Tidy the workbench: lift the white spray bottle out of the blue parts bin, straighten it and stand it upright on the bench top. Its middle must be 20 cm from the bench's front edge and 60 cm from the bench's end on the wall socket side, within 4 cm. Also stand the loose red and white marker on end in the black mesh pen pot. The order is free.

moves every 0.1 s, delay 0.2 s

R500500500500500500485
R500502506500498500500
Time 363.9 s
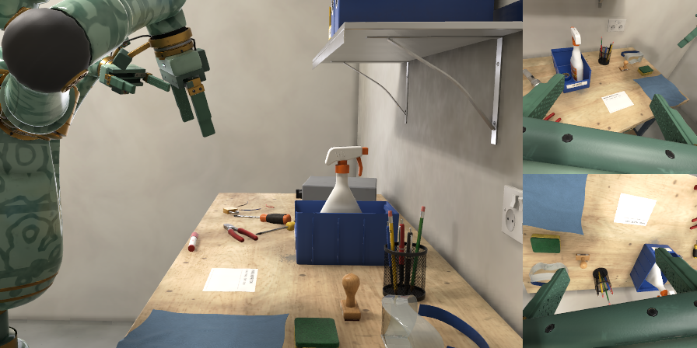C508 R472515488525593527461484591110e440490408 L432499597580532449445505417110e340534639

R502505516500494500470
R504510528501490499500
R505516540501486499485
R505519547501483498500
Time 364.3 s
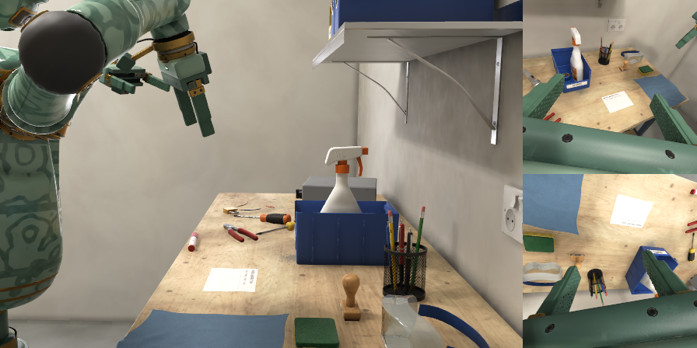C508 R472517492523593528455485588080e444490410 L432499597580532449445505417110e340534639

R504520549502482498485
R502520550503482498500
R501521550503483497500
R500522549502483496500 L499499500
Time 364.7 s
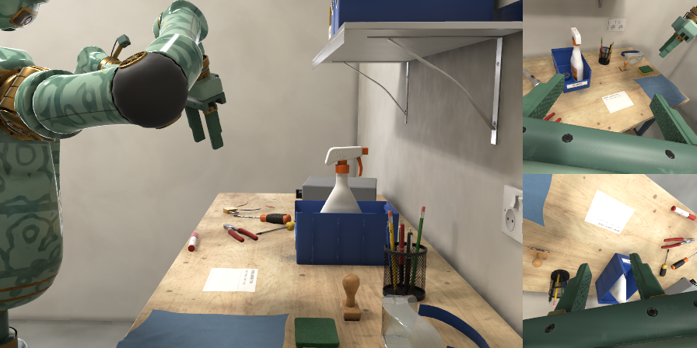C508 R474525512517592535434484574050e465501424 L432499597580533449445505417110e340534639

R498522548502483496500
R496523547503484496500
R496525547504484496500
R494526546504485496500
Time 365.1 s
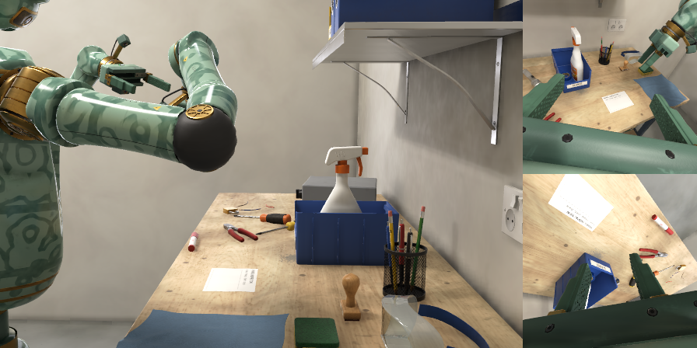C508 R474534534512590542417485554050e479517446 L432499597580533449445505417110e340534640

R493526545503485496500
R491527543503486496500
R489528542504487496500
R487529541504487496500
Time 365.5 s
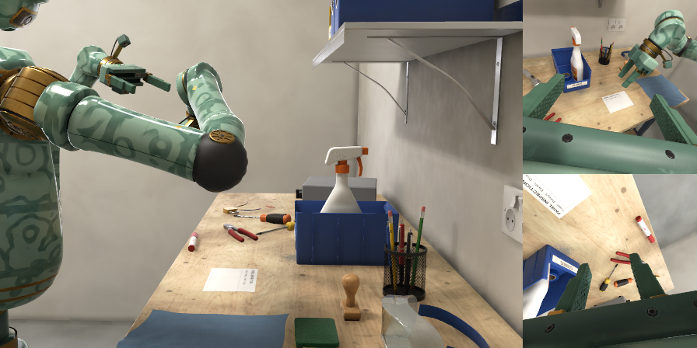C508 R472546554506588548406488533050e483527462 L432499597580533449445505417110e340534640

R486530540504487495500
R485530539504487495500
R483531538504488496500
R481531536504489496500
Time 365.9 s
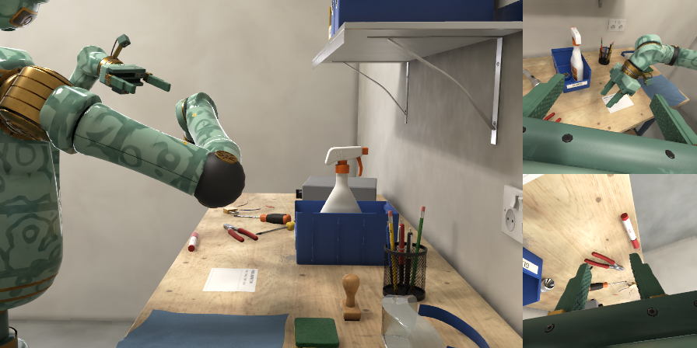C508 R466559572501585553401493514050e481537476 L432499597580533449445505417110e340534640

R481530533504490496500
R483525526504492496500
R488518518503494497500
R493511509
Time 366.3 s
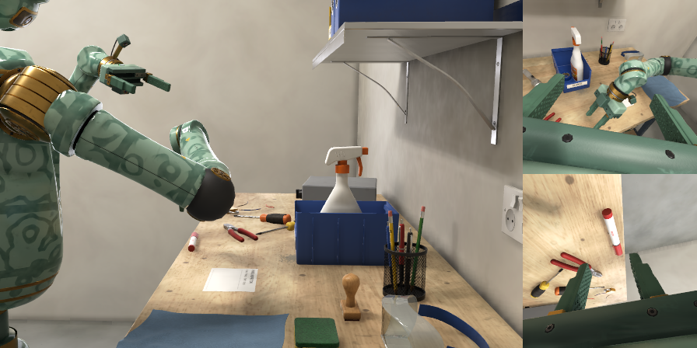C508 R458572588497582557400498497050e476545488 L432499597580533449445505417110e340534640

R498504503501499500500
hold
hold
R500499499
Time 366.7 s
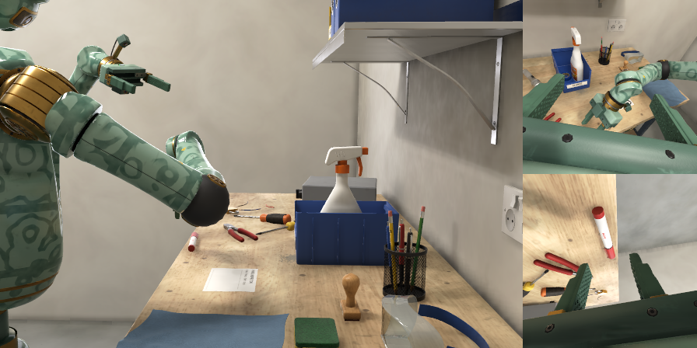C508 R455576592496581559400500493050e474548491 L432499597580532449445505417110e340534640

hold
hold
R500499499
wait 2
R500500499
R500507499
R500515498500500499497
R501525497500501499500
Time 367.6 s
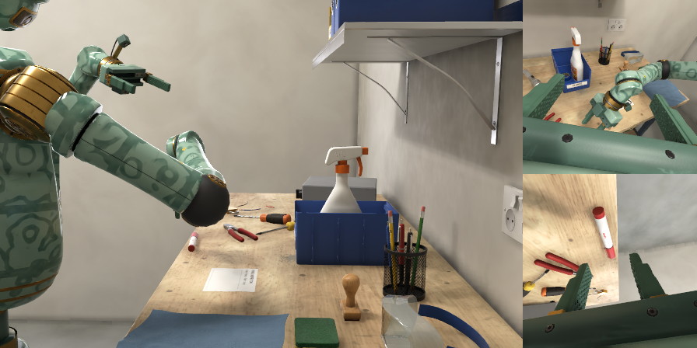C508 R455576592496581559400500493050e474548491 L432499597580532449445505417110e340534640

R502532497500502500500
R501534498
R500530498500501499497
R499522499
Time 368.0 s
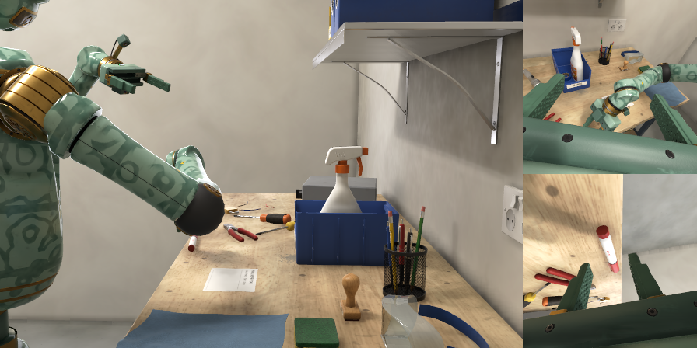C508 R456586591497581559400500494047e471553489 L432499597580532449445505417110e340534640

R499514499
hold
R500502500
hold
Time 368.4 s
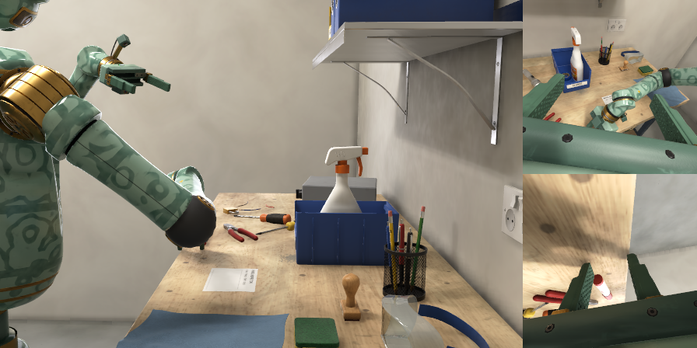C508 R456596591498581559400501495044e468557487 L432499597580532449445505417110e340534640

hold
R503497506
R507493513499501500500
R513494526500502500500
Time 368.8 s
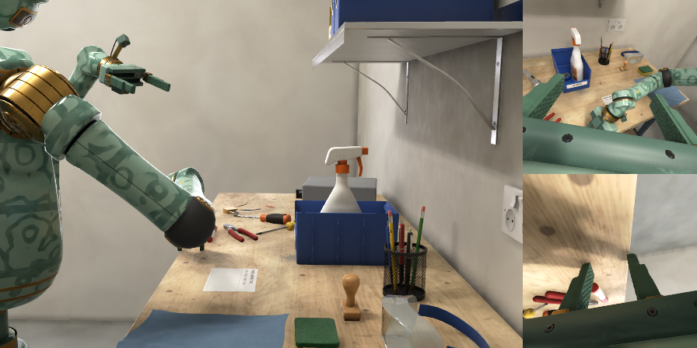C508 R456596591498581559400501495044e468557487 L432499597580532449445505417110e340534639

R517497535500503500500
R518499537500503500500
R517500534500503500500
R512503522e497492522
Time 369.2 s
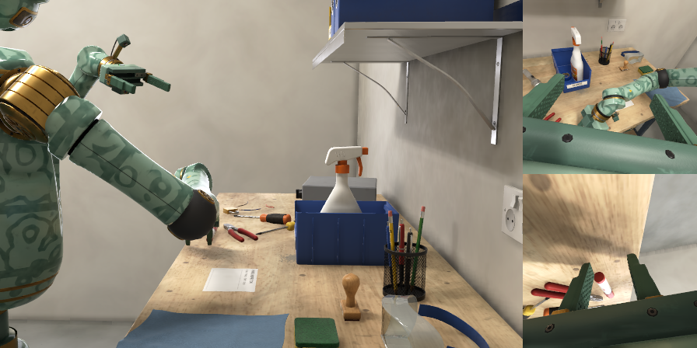C508 R461595601499581558400500498044e467555497 L432499597580533449445505417110e340534640

R507506512e499494512
R503504504e500498504
R500502501500501499500
hold
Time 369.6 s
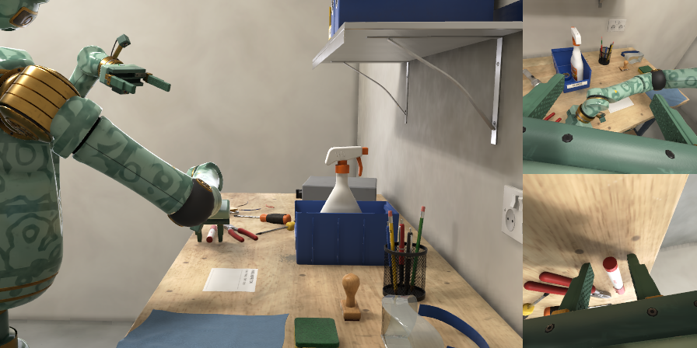C508 R467596612500581558400499500044e466552507 L432499597580532449445505417110e340533639

hold
R500502501500500500460 L500500500
R500502501500500500460
R502502501500500499467
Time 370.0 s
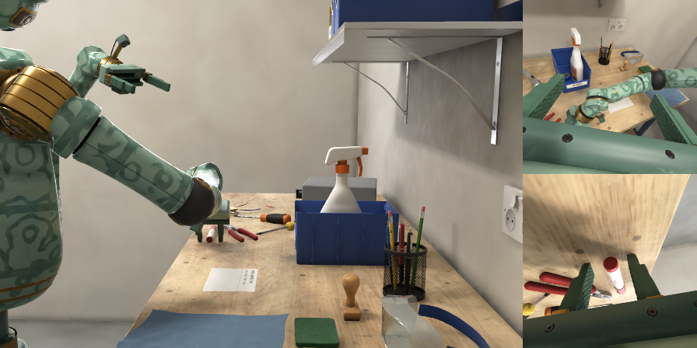C508 R467596612500581558400500501044e466552507 L432499597580532449445505417110e340534640

hold
R501500500
R501491500500501500500
R502479500500500499500
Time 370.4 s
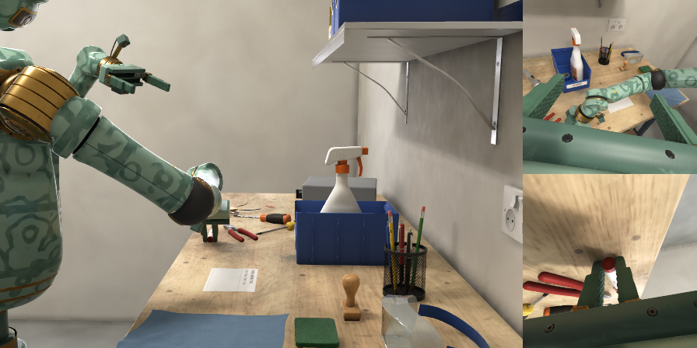C508 R466596612500581558400500500016e466552508 L432499597580532449445505417110e340534640

R502465499499497496500
R503456496497494492500
R506455493495492489500
R508458490493491487500
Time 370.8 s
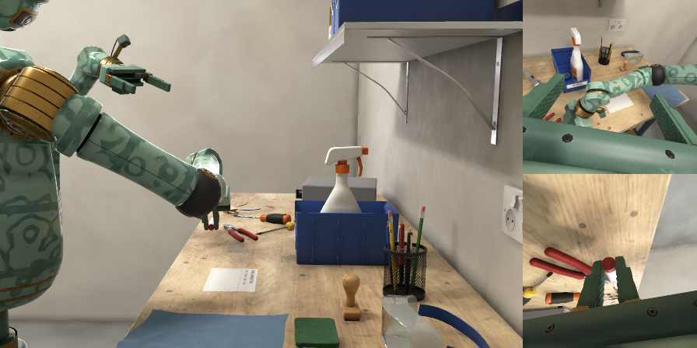C508 R467585612502582557400504498016e469548508 L432499597580532449445505417110e341534640

R511459487493490486500
R512460485492489487500
R514462482492489487500
R516463479492489487500
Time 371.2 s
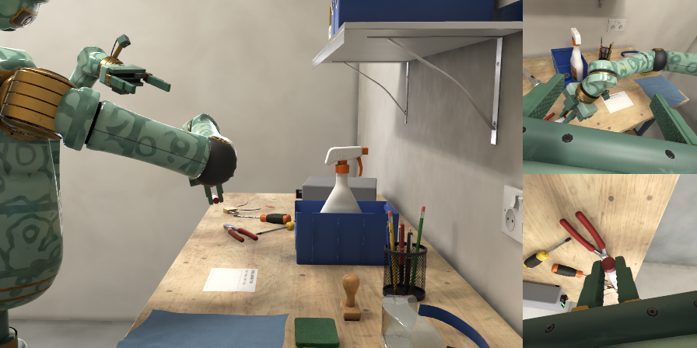C508 R471567607511585551404523483016e476533509 L432499597580532449445505417110e340534640

R517465477491489488500
R518466476490489489500
R519468475490489489500
R520470473490489489500
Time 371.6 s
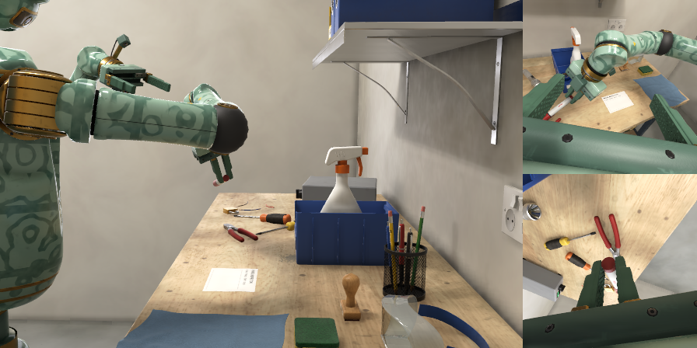C508 R478552598520588543415537464016e482517506 L432499597580532449445505417110e340534639

R522471472490489489500
R524473471489489489500
R526477470489489490500e503479481
R527482469489489491500
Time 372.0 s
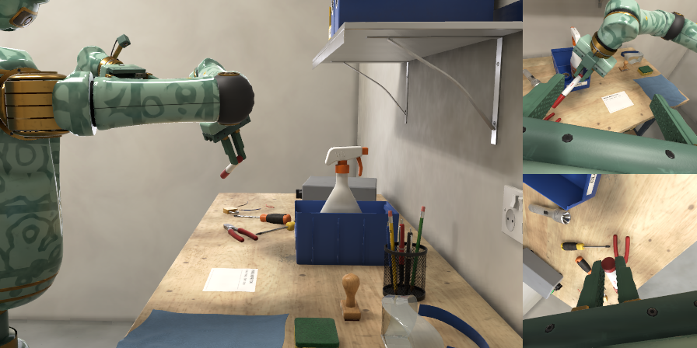C508 R487539586529590534429544444016e485504499 L432499597580532449445505417110e340534639

R530486469488489491500
R532490470488489491500
R534495470488489491500
R534499470488489492500
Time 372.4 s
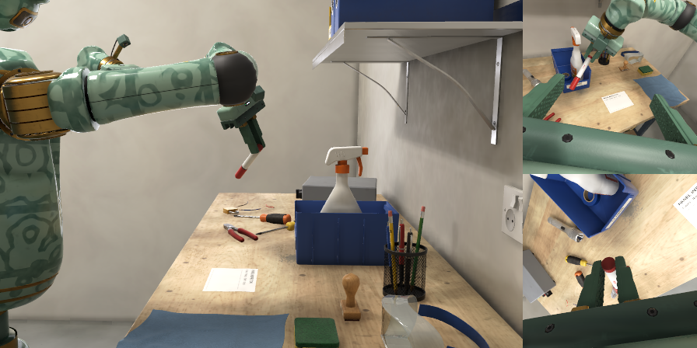C508 R499532573537590524447542426016e486495490 L432499597580532449445505417110e341534640

R535503471487489492500
R534507472487489492500
R534509473486489492500
R534511475486490493500
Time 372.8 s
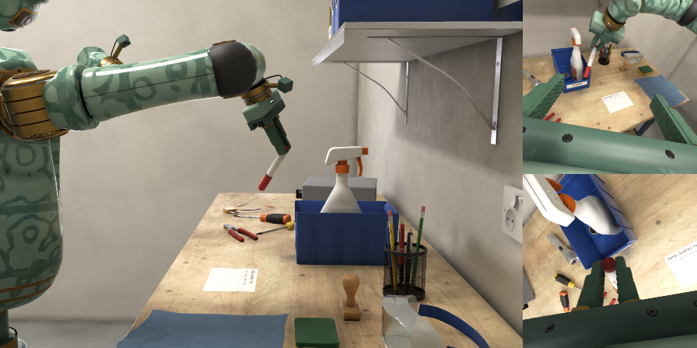C508 R514532560545588515465532412016e486492482 L432499597580532449445505417110e341534640

R534514476486490494500
R533516476486490494500
R533517477487490495500
R531517479488491496500
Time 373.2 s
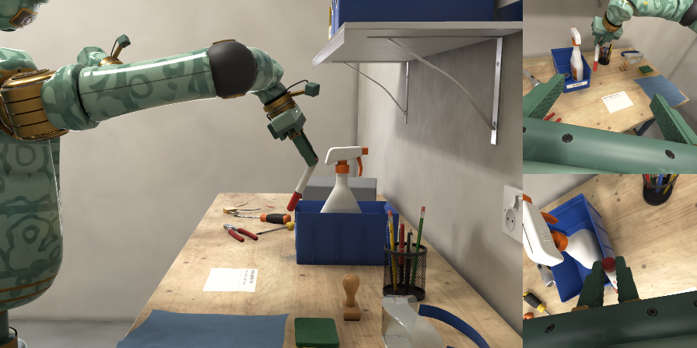C508 R530538550552585504483515403016e486492477 L432499597580532449445505417110e341534640

R525514483491494497500
R517510488496497498500
R509505493
hold
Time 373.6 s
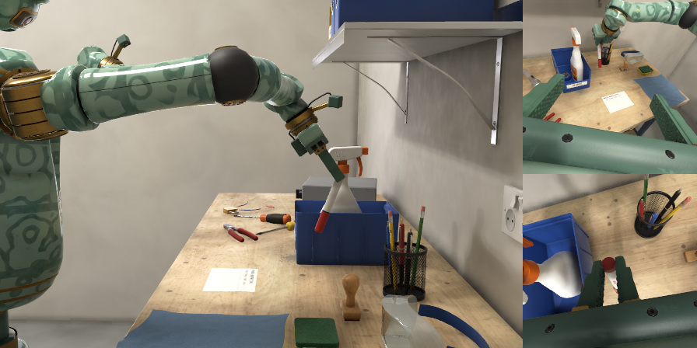C508 R542545542557582497494501400016e487494476 L432499597580533449445505417110e341534640

R499499500500500500500
hold
R500498499
R504494490499502497500
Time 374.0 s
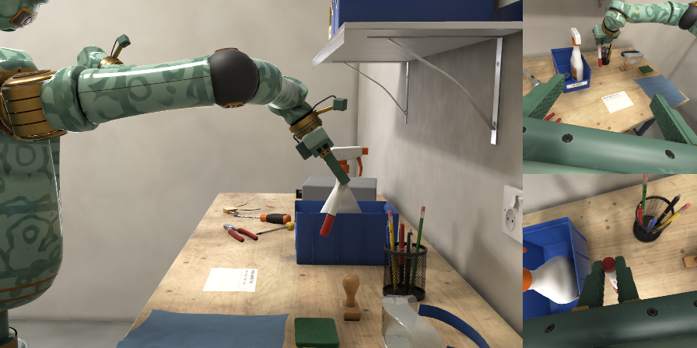C508 R544546541557582497495500400016e487495475 L432499597580532449445505417110e341534640

R510489479498503494500
R516481467497505491500
R520476459495507488500
R523476459495507486500
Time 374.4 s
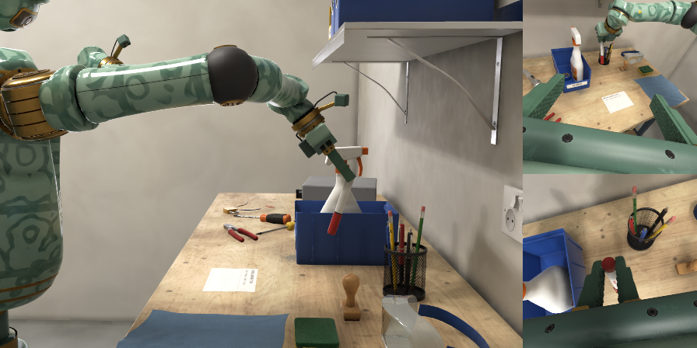C508 R547543535562578494492499400016e486495472 L432499597580532449445505417110e341534640

R524481465496506488500
R525486474497504492500
R524491483498502495500
R525497491
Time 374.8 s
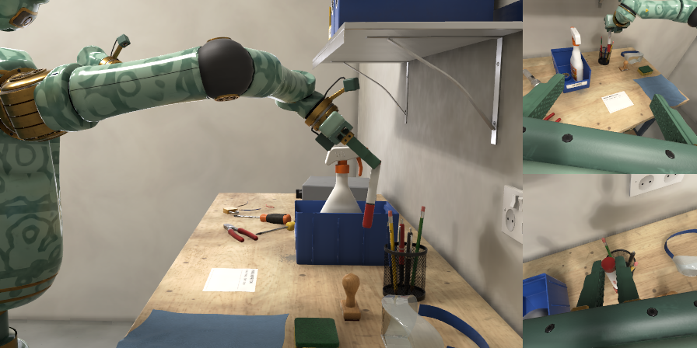C508 R557534518574566483482495402016e485492464 L432499597580532449445505417110e341534640

R526502497
R523510500
R516518501
R508525500
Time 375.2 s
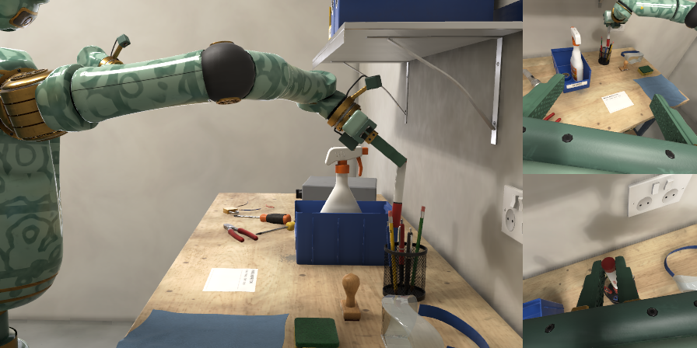C508 R569534515575563481480495402016e485494466 L432499597580532449445505417110e341534640

R501528500
R498529499
R498528499
R498528499
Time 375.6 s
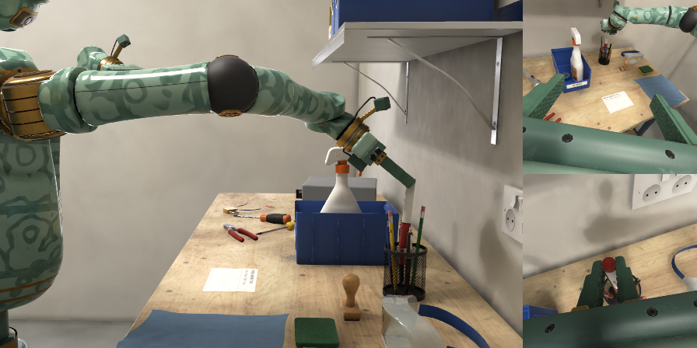C508 R572545515575563481480495402016e487499469 L432499597580533449445505417110e341534640

R498529500
R498527500
R498524499
R498519499500499500500
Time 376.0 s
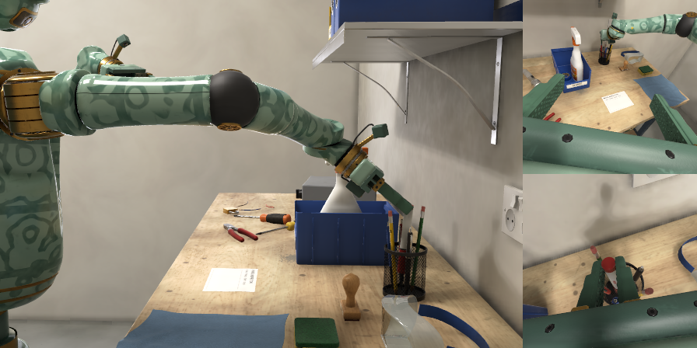C508 R571558515575563481480495402016e487504470 L432499597580533449445505417110e341534640

R499513499e500503502
R499506500e500500502
R499501500e500499501
hold
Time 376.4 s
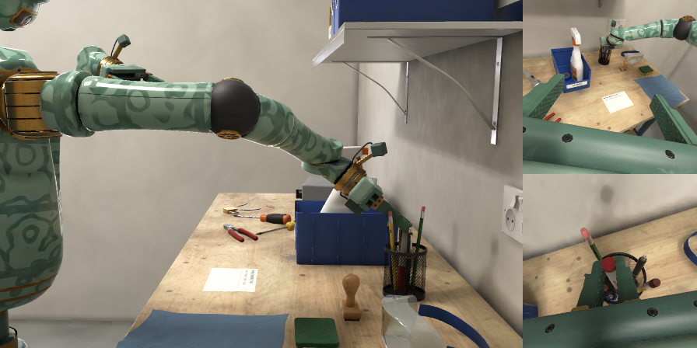C508 R571565515575563482481495402016e487507471 L432499597580532449445505417110e340534640

hold
R500499500500500500510
R500499500500500500508
hold
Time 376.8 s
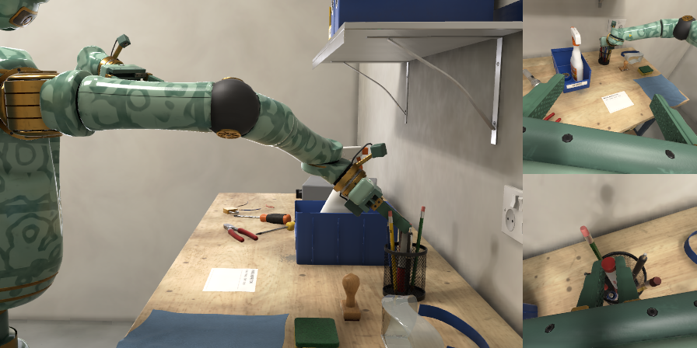C508 R571565515575563482481495402016e487507471 L432499597580532449445505417110e340534639

hold
hold
hold
hold
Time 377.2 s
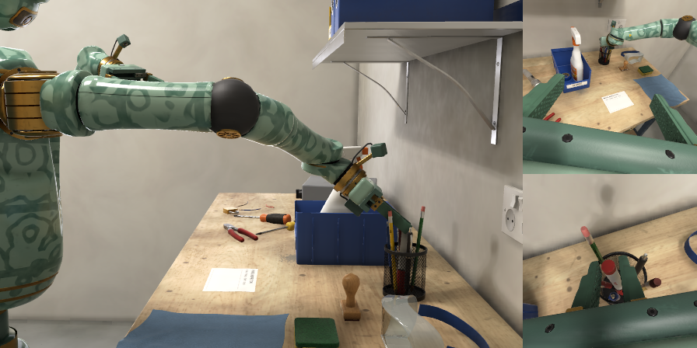C508 R571565515575563482481495402024e487507472 L432499597580532449445505417110e340534639

R494494501
R488487502
R481479504
R476473506
R471469508
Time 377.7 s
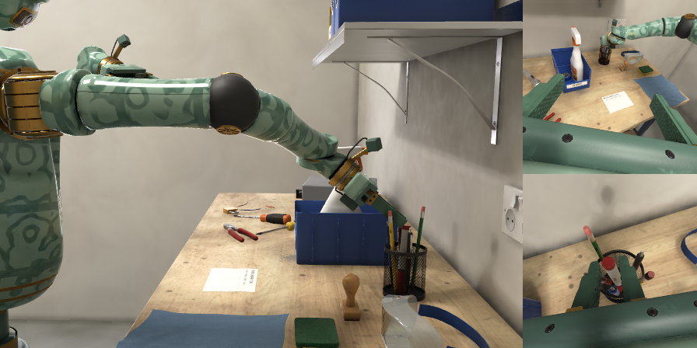C508 R568561515575563482481495402024e487505470 L432499597580532449445505417110e340534639

R466466511500501500500
R464466512
R464468515500500501500
R464469519501499503500
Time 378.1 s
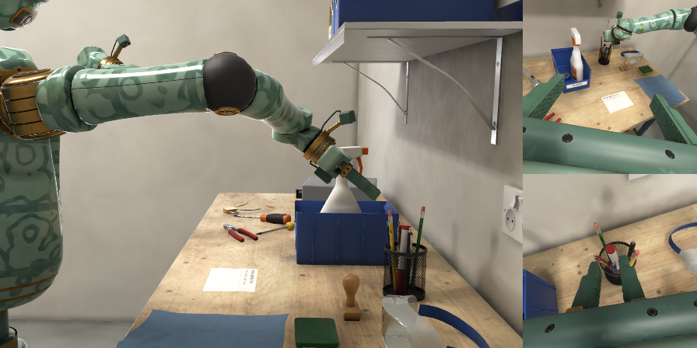C508 R554548519576563482481495402024e486498465 L432499597580532449445505417110e340534639

R465470523502498505500
R468473529502497507500
R472475535502497507510
R480479542502497507500
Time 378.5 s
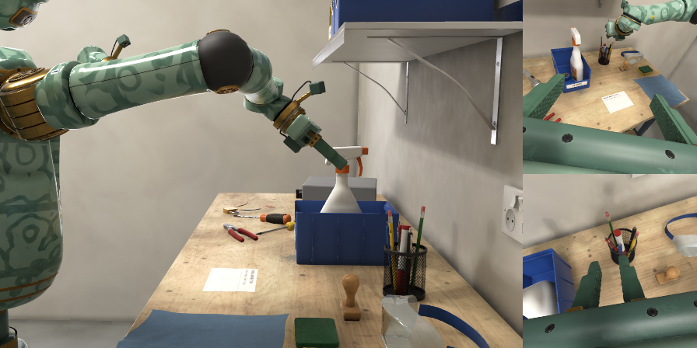C508 R539535528573567485484496401024e485490465 L432499597580532449445505417110e340534639

R487482547502496507511
R495487549502496506500
R500490550502496506510
R504492549502496506500
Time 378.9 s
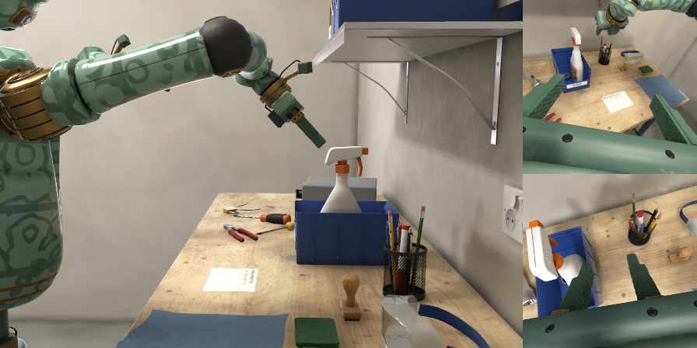C508 R531526547566574491490497401044e484483478 L432499597580532449445505417110e340534639

R507494545502497505511
R506496535502497503500
R504497523502498502500
R503498511
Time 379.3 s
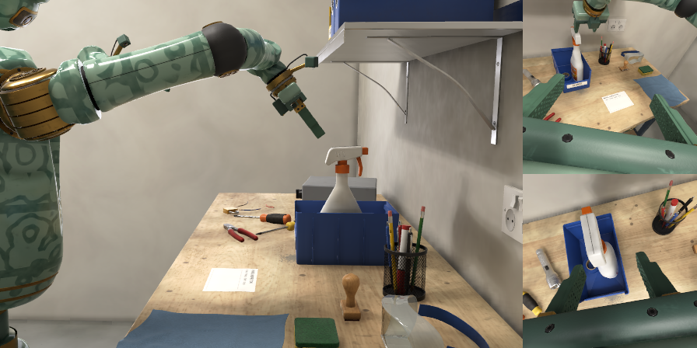C508 R533523567559580496494499400065e481482498 L432499597580533449445505417110e340534639

hold
hold
hold
R508508498500500499497
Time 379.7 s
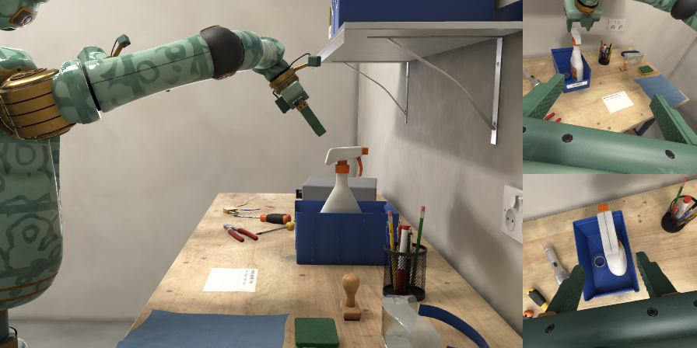C508 R533523571558581497496500400065e480483504 L432499597580532449445505417110e340534639

R516518497500499499493
R523528497
R525531497500499500497
R520526498
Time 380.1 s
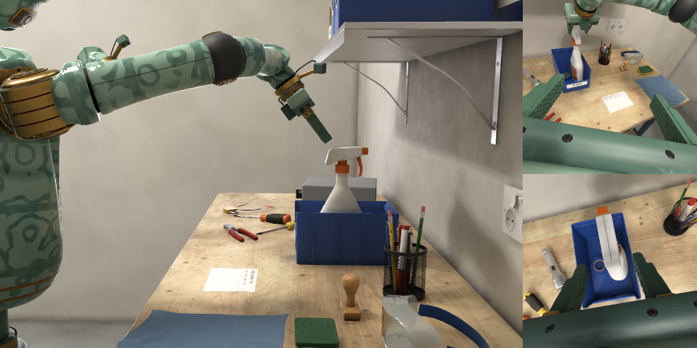C508 R538528571559581498496500400058e480486504 L432499597580532449445505417110e340534639

R512517499500500499500
R505508499
R501502499
hold
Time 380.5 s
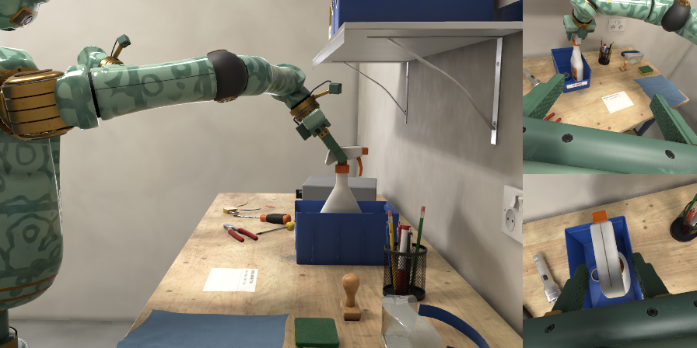C508 R546538570559581498496500400055e481494507 L432499597580533449445505417110e340534639

hold
R500499500500500500460
R500499500500500500460
R499499500500500500460
R499500500500500500476
